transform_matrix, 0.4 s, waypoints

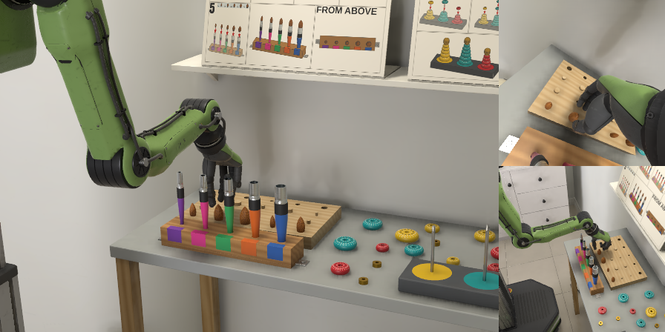R 520 -182 76, -14 1 -99, 99 -10 -14, 29, tips 15 24 124, 23 69 125, 6 69 126, -10 40 66. Base. Camera -969 -985 707, 85 42 -31, 43 -90 -3
matrix: 0.101 0.985 -0.138 0.520 0.995 -0.100 0.014 -0.182 0.000 -0.139 -0.990 0.076; gripper: 0.029; thumb: 0.015 0.024 0.124; index: 0.023 0.069 0.125; middle: 0.006 0.069 0.126; ring: -0.010 0.040 0.066
base: 0.000 0.000 0.000

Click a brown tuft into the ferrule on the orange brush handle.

matrix: 0.093 0.986 -0.138 0.519 0.996 -0.092 0.013 -0.182 0.000 -0.139 -0.990 0.050; gripper: 0.018; thumb: 0.015 0.030 0.124; index: 0.023 0.065 0.125; middle: 0.006 0.063 0.126
